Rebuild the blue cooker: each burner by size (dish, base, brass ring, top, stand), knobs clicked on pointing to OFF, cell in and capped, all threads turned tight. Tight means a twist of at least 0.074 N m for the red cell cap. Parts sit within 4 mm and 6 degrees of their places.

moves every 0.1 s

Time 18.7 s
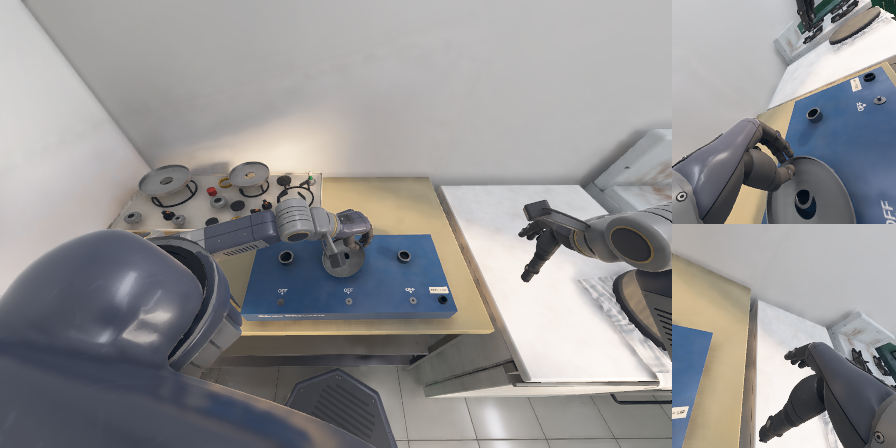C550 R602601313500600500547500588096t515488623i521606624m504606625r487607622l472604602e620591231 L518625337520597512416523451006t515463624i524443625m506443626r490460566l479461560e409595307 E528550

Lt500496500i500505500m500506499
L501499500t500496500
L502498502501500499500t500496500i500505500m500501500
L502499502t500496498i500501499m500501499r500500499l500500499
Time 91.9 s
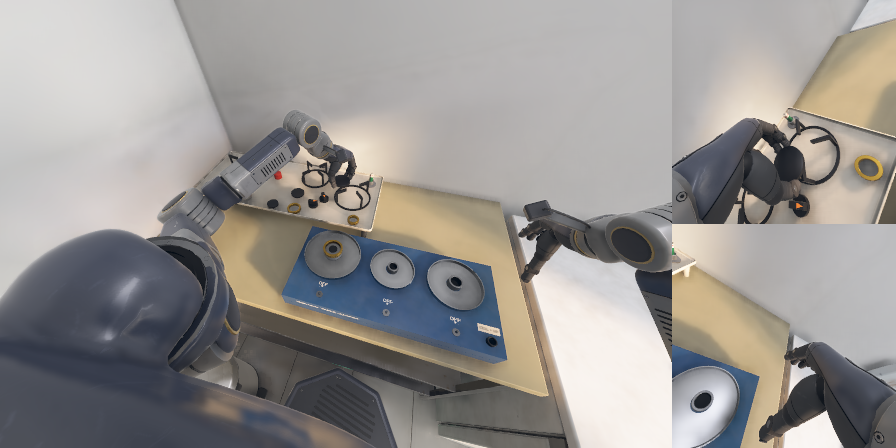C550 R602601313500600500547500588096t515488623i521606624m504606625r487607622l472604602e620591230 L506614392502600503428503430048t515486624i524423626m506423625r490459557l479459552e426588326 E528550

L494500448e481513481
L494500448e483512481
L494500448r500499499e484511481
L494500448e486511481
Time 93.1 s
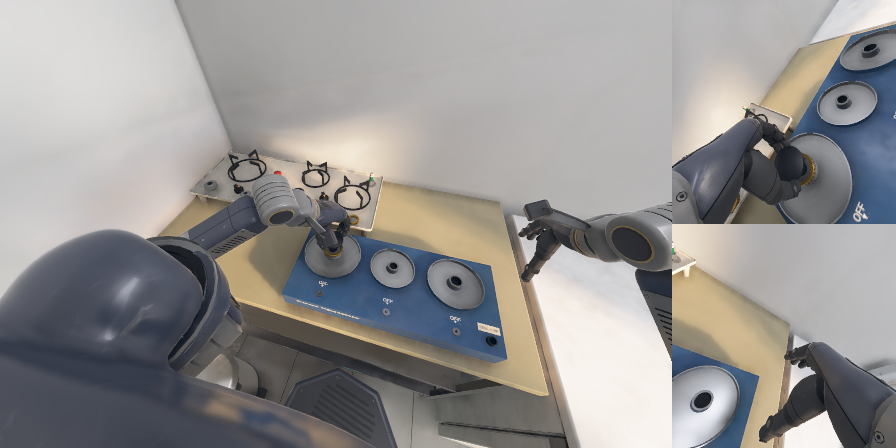C550 R602600313500600500547500588096t515488623i521606624m504606625r487607622l472604602e620591231 L500618336502600502428503430048t515486624i524423626m506423625r490457556l478458551e410601303 E528550

hold
hold
hold
hold
L500503500
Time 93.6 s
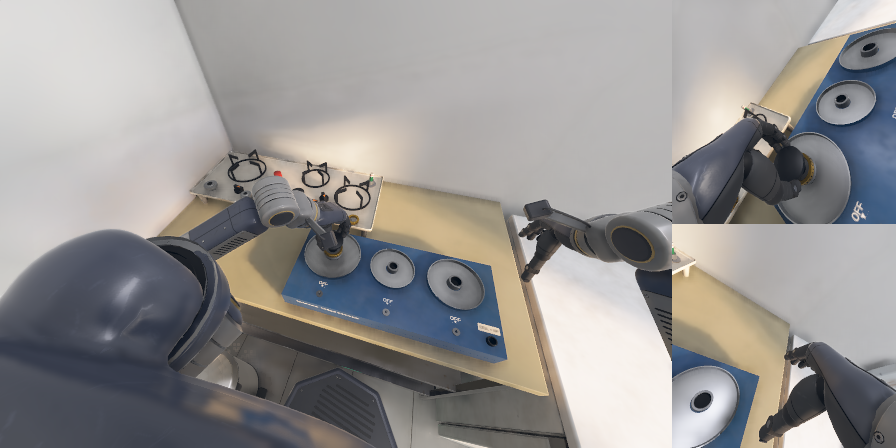C550 R602600313500600500547500588096t515488623i521606624m504606625r487607622l472604602e620591231 L500618336502600502428502431048t515486624i524423626m506423625r490457556l478458551e410601303 E528550

L500506500
L499509499
L499512499
L500511500
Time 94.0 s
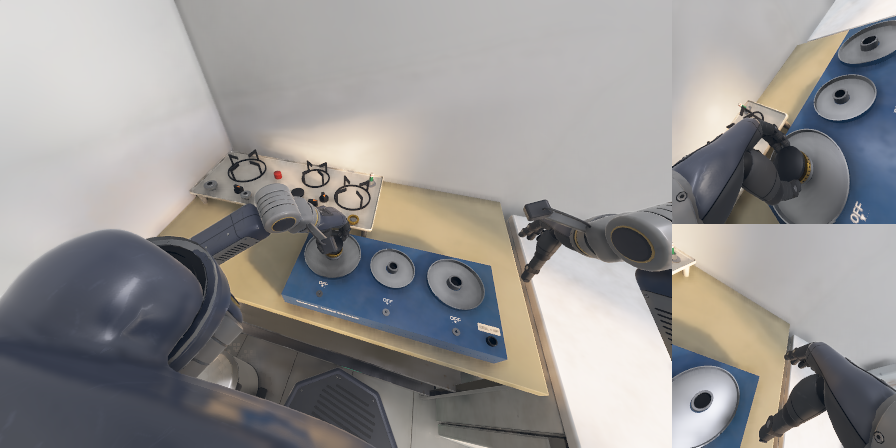C550 R602600313500600500547500588096t515488623i521606624m504606625r487607622l472604602e620591231 L500623336502600502428502431048t515486624i524423626m506423625r490457556l478458551e410604299 E528550

L500509499
L499506499
L499504499
L500502499
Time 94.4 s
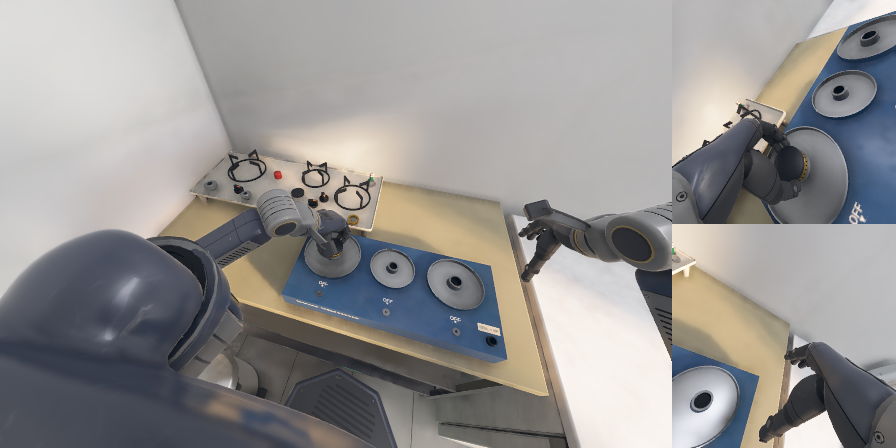C550 R602600313500600500547500588096t515488623i521606624m504606625r487607622l472604602e620591231 L500626336502600502428503430048t515486624i524423626m506423625r490457556l478458551e410605297 E528550

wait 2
Lt500485498i499507499m500508498
L500500499t500495500i500502500m500503500
Lt500501500i500499500m500499500
L500499498t500502500i500498500m500498500
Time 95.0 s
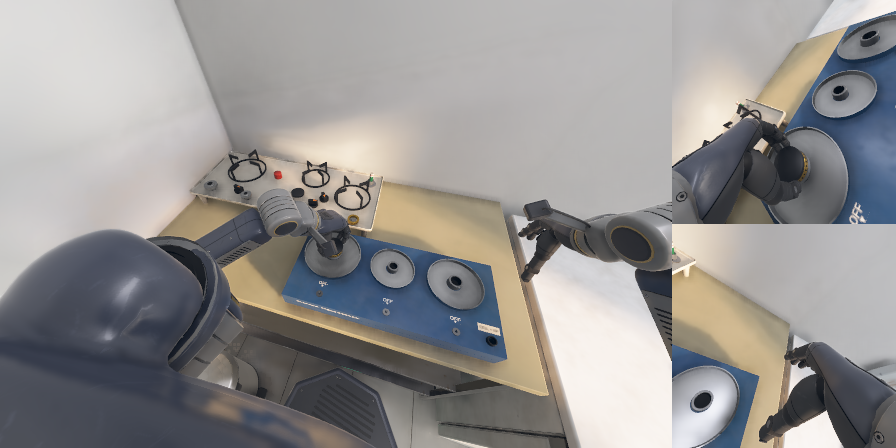C550 R602601313500600500547500588096t515488623i521606624m504606625r487607622l472604602e620591231 L500626336502600502428503430050t515488624i524422626m506423625r490457556l478458551e410605297 E528550

L499498498t500503500i500496500m500496500
L499497499t500504500i500496500m500496500
L500491499i500494500m500494500r500500503l501502502
L498484500t500498500i500499500m500499500r500501504l500501503
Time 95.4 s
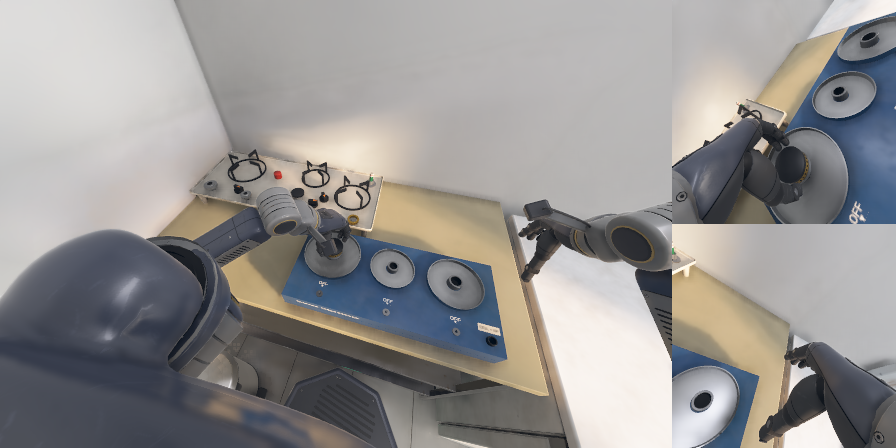C550 R602600313500600500547500588096t515488623i521606624m504606625r487607622l472604602e620591231 L500624336502600502428502431059t515492624i524417626m506418625r490458556l478459552e411604299 E528550

L486480508500497500500r500502507l501502506
L473480516500495500500r500500504l500501505e486487495
L462487522500493500500r500500504l500500503e482489483
L456494526500492500500r500500502l500500502e483495476
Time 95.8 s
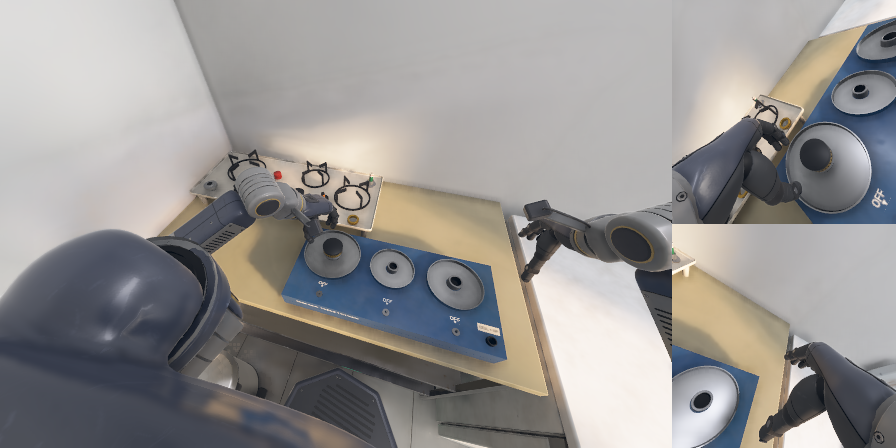C550 R602601313500600500547500588096t515488623i521606624m504606625r487607622l472604602e620591230 L489617343501600502433502426056t515489624i524418626m506418625r490459563l478460557e405600296 E528550

L454498527500492500500r500500502e487498476
L455499527500492500500r500500502e489498480
L455500528500492500500r500501501l500500501e491497484
L455500528500492500500r500501501e492496487
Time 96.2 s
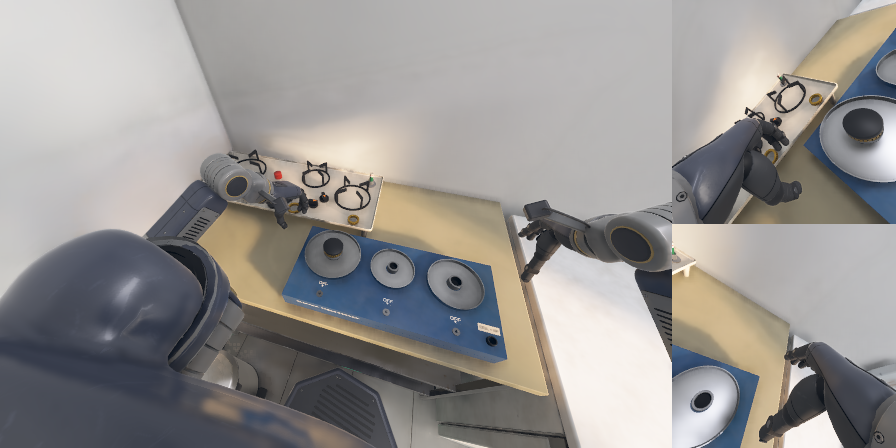C550 R602601313500600500547500588096t515488623i521606624m504606625r487607622l472604602e620591231 L470616355502600502443502418056t515489624i524418626m506418625r490459565l478461559e400599287 E528550

L455500527501492500500r500501501
L455500526501492500500
L455500527500492500500
L455499527500492501500e495491502
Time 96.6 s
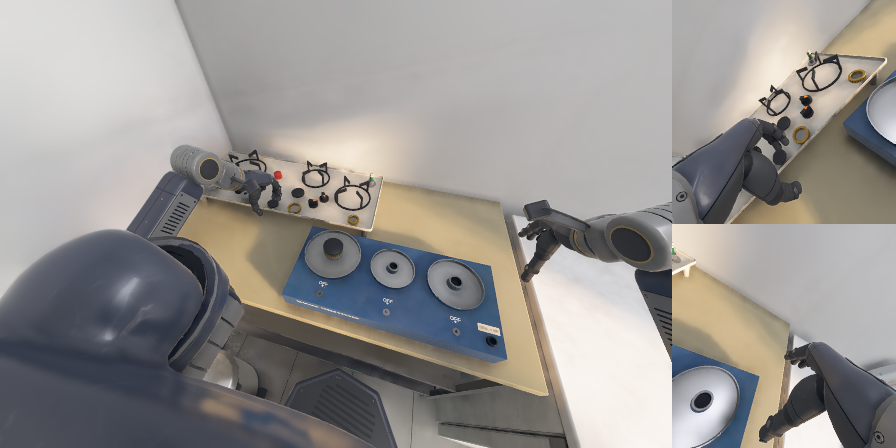C550 R602601313500600500547500588096t515488623i521606624m504606625r487607622l472604602e620591231 L452616366502600502452503413056t515489624i524418626m506418625r490460566l478461559e399598284 E528550

L455499527501492501500e495490504
L455500527501492500500e497491506
L456499527500492500500e498491509
L456499526500491500500e498490511
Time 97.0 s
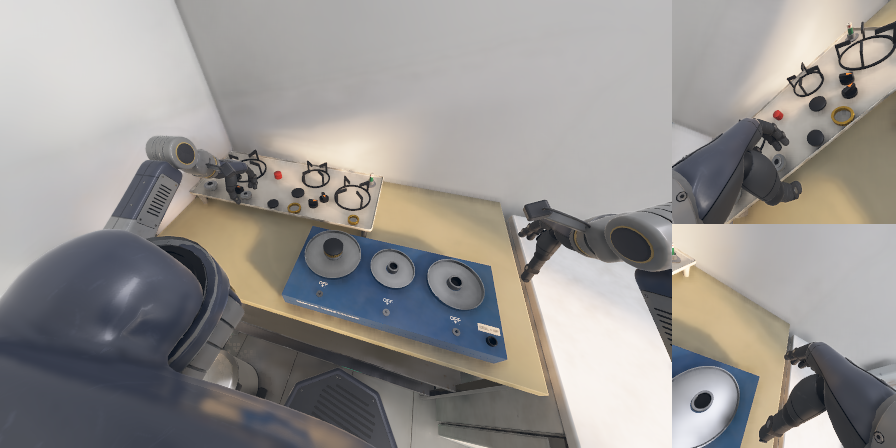C550 R602601313500600500547500588096t515488623i521606624m504606625r487607622l472604602e620591231 L432617379502600502463503407056t515489624i524418626m506418625r490460566l478460559e397593286 E528550

L455499527501491501500e499490513
L455500527501492501500e500489515
L456499526501492500500e501487517
L456499526501492500500e503487521
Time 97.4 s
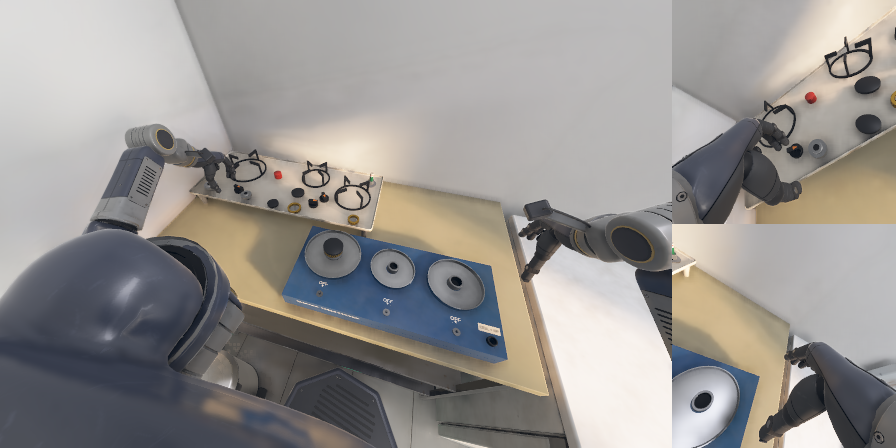C550 R602601313500600500547500588096t515488623i521606624m504606625r487607622l472604602e620591230 L410617393501600502476503403056t515489624i524418626m506418625r490460566l478460559e397588293 E528550

L456500526501492501500e505487523
L459503525500492501500e506484524
L466507520500493501500
L475511514501495501500
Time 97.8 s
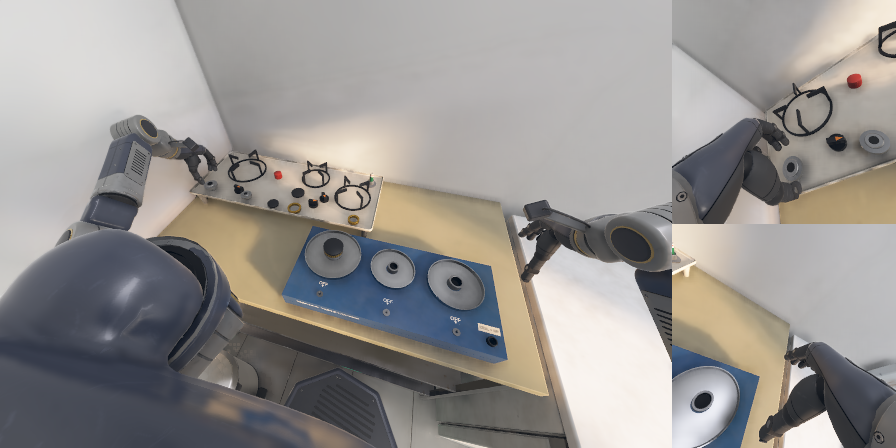C550 R602601313500600500547500588096t515488623i521606624m504606625r487607622l472604602e620591230 L392619404501600502487502401056t515489624i524418626m506418625r490460566l478460559e400582302 E528550

L486512508
L495509502
L500505499
hold
